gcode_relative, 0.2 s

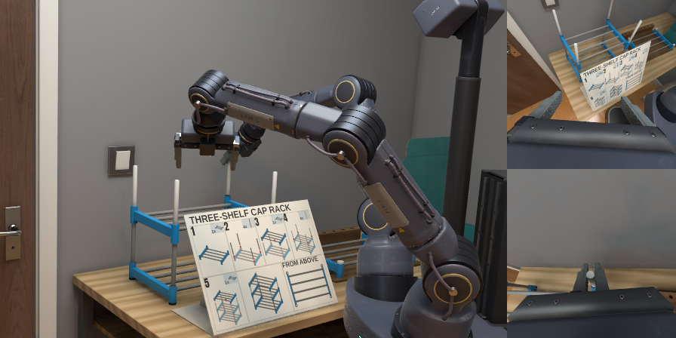R 414 -702 331, 41 -58 -71, -81 -58 0, 11. L 522 -104 423, -4 -65 -76, -100 6 0, 110. Base. Camera 631 1385 677, -14 -97 -17, -99 13 6

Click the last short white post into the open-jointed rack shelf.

T1 G91 G1 X-0.3 Y-0.1 Z-10.8 A0.0 B0.0 C0.0 S0.1
